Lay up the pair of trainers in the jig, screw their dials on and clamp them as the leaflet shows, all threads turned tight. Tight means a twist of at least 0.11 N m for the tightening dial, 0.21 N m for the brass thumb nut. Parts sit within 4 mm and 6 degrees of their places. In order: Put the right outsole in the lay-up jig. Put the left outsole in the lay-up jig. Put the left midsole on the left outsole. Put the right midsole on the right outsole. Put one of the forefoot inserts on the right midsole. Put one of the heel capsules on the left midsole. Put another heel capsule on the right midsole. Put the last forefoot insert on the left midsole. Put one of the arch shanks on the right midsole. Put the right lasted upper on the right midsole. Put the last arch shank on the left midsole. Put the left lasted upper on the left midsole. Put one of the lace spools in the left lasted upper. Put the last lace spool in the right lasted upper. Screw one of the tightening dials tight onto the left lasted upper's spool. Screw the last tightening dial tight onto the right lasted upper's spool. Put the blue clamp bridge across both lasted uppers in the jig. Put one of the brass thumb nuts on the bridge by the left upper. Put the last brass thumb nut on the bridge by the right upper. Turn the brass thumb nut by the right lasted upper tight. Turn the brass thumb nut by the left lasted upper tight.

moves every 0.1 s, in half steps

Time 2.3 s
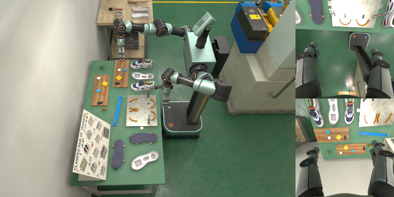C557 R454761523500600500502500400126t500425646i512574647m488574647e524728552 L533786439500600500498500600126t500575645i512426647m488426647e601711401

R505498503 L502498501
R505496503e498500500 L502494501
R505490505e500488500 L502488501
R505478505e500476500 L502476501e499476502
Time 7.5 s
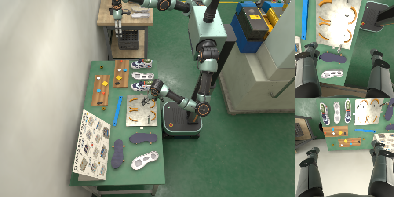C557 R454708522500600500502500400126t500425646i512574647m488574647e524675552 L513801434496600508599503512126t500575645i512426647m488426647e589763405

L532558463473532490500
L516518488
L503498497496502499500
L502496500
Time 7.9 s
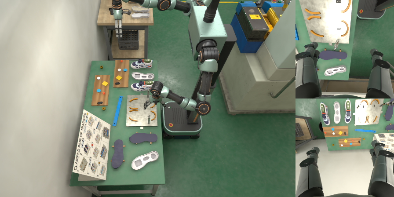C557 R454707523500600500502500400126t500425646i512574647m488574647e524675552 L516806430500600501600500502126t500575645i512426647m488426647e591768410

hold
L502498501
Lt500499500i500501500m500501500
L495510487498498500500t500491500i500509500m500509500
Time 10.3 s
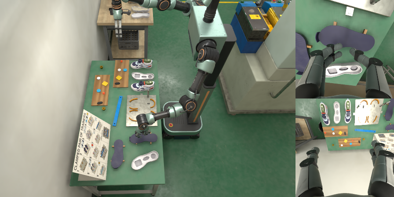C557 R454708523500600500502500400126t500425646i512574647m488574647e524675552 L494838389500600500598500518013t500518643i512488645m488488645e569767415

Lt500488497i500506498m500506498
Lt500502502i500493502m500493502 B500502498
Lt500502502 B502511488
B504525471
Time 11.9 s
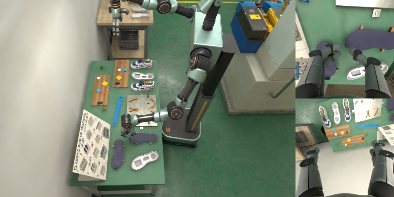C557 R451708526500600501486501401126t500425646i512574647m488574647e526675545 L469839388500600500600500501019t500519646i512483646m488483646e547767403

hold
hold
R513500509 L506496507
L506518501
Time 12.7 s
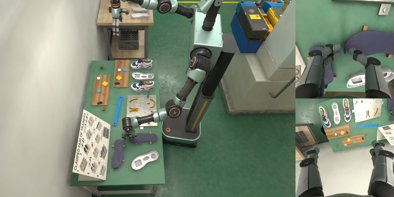C557 R452708527500600500486500401126t500425646i512574647m488574647e526675545 L470851388500600501600500501019t500519646i512483646m488483646e545769406

L505528503
L503510503
hold
hold
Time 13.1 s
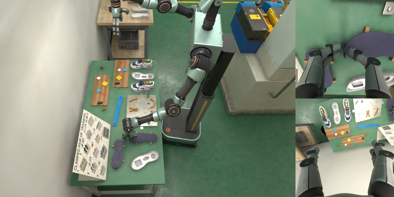C557 R452707527500600500485500401126t500425646i512574647m488574647e526675545 L470853389500600500600500501019t500519646i512483646m488483646e543769408

hold
L502498501
hold
hold
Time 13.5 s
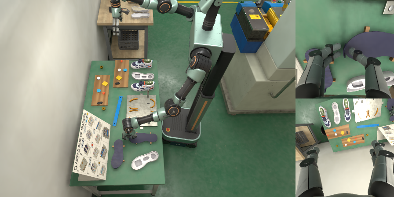C557 R452708527500600500486500401126t500425646i512574647m488574647e526675545 L470853388500600500600500501019t500519646i512483646m488483646e543769408

hold
Lt500495500i500504500m500504500
hold
Lt500494500i500505500m500505500
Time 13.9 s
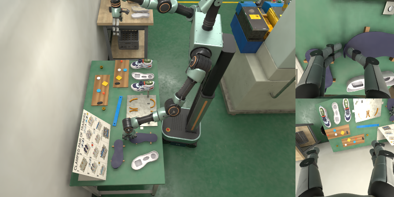C557 R452708527500600500485500401126t500425646i512574647m488574647e526675545 L470853388500600500600500501012t500515646i512485646m488485646e543769408

Lt500494500i500505500m500505500
Lt500494500i500505500m500505500
Lt500494500i500505500m500505500
Lt500495500i500505500m500505500
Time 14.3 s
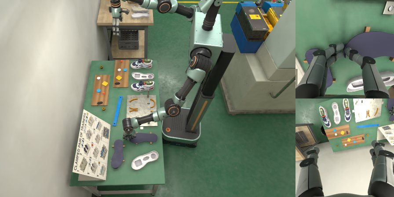C557 R452708527500600500486500401126t500425646i512574647m488574647e526675545 L470853388500600500600500501000t500508646i512491647m488490647e543769408

Li500505500m500505500
Lt500498499i500501500m500501499
Lt500487493i500508496m500510495
Lt500475485i500517491m500519490
Lt500469478i500523486m500525486
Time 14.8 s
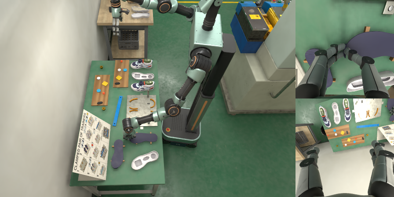C557 R452708527500600500485500401126t500425646i512574647m488574647e526675545 L470853388500600500600500501000t500505645i512494646m488492646e543769408

Lt500473481i500520488m500523487
Lt500478486i500517491m500519490
Lt500479488i500516492m500518491
hold
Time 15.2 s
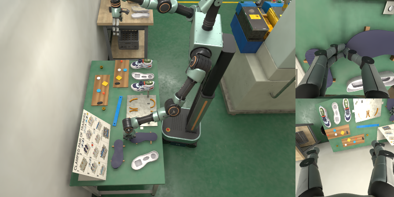C557 R452708527500600500485500401126t500425646i512574647m488574647e526675545 L470853388500600500600500501000t500505645i512494646m488492646e544769408

hold
hold
hold
L504496499
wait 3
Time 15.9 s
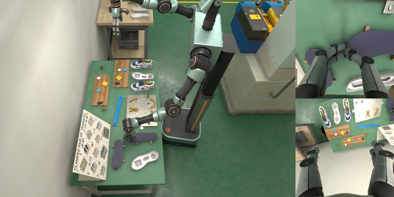C557 R452707527500600500485500401126t500425646i512574647m488574647e526675545 L470853388500600500600500501000t500505645i512494646m488492646e544769408

L502470501
L501442504
L489426513
R509500504 L474430527
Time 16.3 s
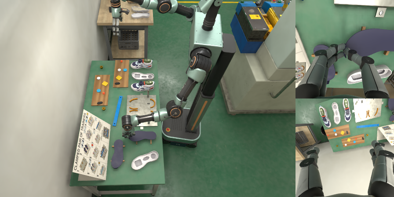C557 R452707527500600500485500401126t500425646i512574647m488574647e526675545 L468843390500600500600500501000t500505645i512494646m488493646e546769405

L444450550t500476484i500518490m500520490
L423474572t500473482i500521489m500522489
L420486593t500470479i500523487m500524487
L433488605
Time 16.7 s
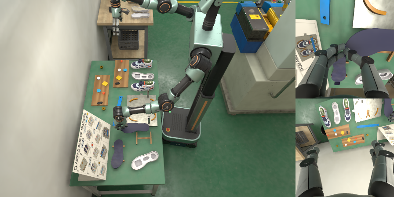C557 R452708527500600500485500401126t500425646i512574647m488574647e526675545 L453838405500600500600500501000t500505645i512494646m488493646e533766416

L458492615
L483494617498498500500t500473481i500521488m500522488
L510498619t500478486i500517491m500517491
L528498623t500477486m500518491
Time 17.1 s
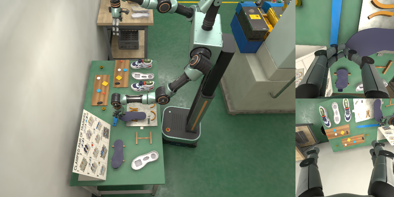C557 R452707527500600500486500401126t500425646i512574647m488574647e526674545 L450837430500600499600500502000t500505645i512494646m488493646e529768430

L543500617t500474484i500520490m500520490
L548500616t500472481i500522488m500522488
L552502615500498500500t500470479i500523487m500523487
L551502611
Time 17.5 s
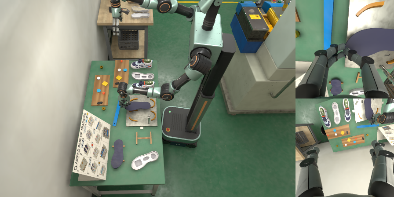C557 R452708527500600500486500401126t500425646i512574647m488574647e526675545 L458838451500600499600500503000t500505645i512494646m488493646e538777444

L542500589
L530500565
L517498535
L509498512501500498500
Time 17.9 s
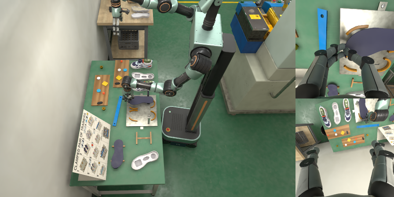C557 R452708528500600500486500401126t500425646i512574647m488574647e526675545 L464838465500600499600501503000t500505645i512494646m488493646e544779453

hold
hold
L502498500
hold
hold
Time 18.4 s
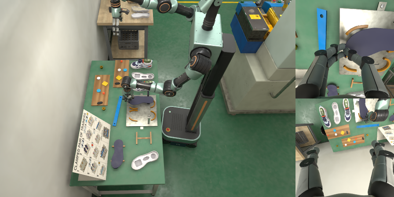C557 R452708527500600500486500401126t500425646i512574647m488574647e526675545 L464838465500600500600500503000t500505645i512494646m488493646e543779453

L500516502500510502500
L499536504500520502500
L501548504500516500500
L500548502
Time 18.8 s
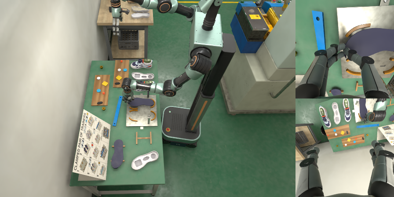C557 R452708527500600500485500401126t500425646i512574647m488574647e526675545 L464845466500600500600500494000t500505645i512494646m488493646e543779453

L502538500
L502524500
L502516501t500473482i500521489m500521489
L504514501t500478487i500517492m500517492
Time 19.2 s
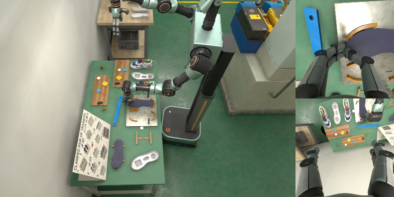C557 R452708527500600500485500401126t500425646i512574647m488574647e526675545 L464852466500600500600500494000t500505645i512494646m488493646e542778453

L502508501t500479487i500516492m500516492
L502502501
Lm500517492
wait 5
L502500501
hold
Lt500478487i500518491m500518491
Lt500475484i500520489m500521489
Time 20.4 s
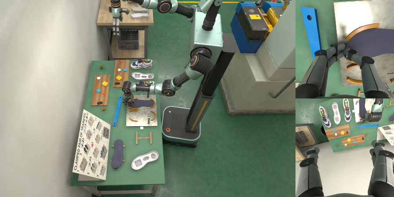C557 R452708527500600500486500401126t500425646i512574647m488574647e526675545 L464853466500600500600500494000t500506645i512493646m488492646e541778453

Lt500479488i500516492m500517492
Lt500493497i500506498m500506498
Lt500501500i500499500m500499500
Lt500502500i500498500m500498500
Lt500503500i500497500m500497500
Lt500504500i500496500m500496500
Lt500510500i500491500m500491500
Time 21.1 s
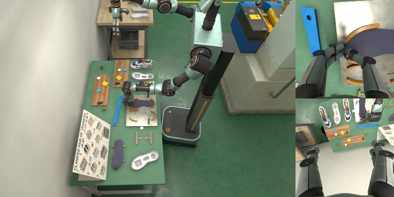C557 R452708527500600500485500401126t500425646i512574647m488574647e526675545 L464854466500600500600500494003t500509645i512490646m488489646e541778453

Li500494500m500494500
Lt500509500
Lt500503500
hold
Lt500499500
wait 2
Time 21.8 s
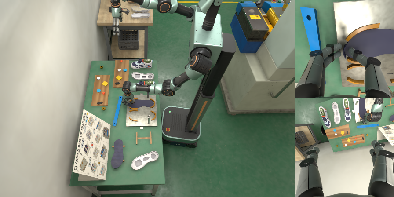C557 R452708527500600500485500401126t500425646i512574647m488574647e526675545 L464854466500600500600500494017t500518645i512485646m488484646e541778453

R504518507500510500500t500508500i500492500m500492500 L504476493500496500500
R502520510500512500500t500512500i500488500m500488500 L507458486500494500500
R506508507t500511500i500489500m500489500 L507466488
Rt500509499i500490499m500490499 L505486495500498500500
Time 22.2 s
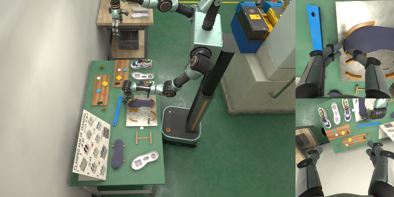C557 R451710528501600500480500402110t500436646i512563647m488563647e527673545 L464848464500600500600500496016t500517645i512485646m488484646e543779452

Rt500507500i500489500m500489500
Rt500506500i500490500m500490500
Rt500506500i500495500m500495500
Rt500507500i500496500m500496500
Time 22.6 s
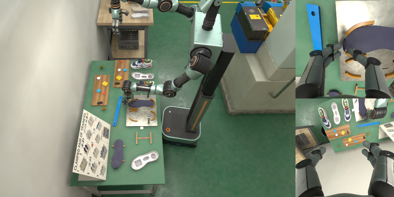C557 R451710528500600500480500402093t500443646i512552647m488552647e527673545 L464848464500600500600500497016t500517645i512485646m488484646e543779452

Rt500500501i500496500m500496500
Rt500512501i500486500m500486500
Rt500502500i500499500m500499500 L505494486500492500500t500501500i500498500m500499500
Rt500510499i500495500m500495500 L511486460500480500500
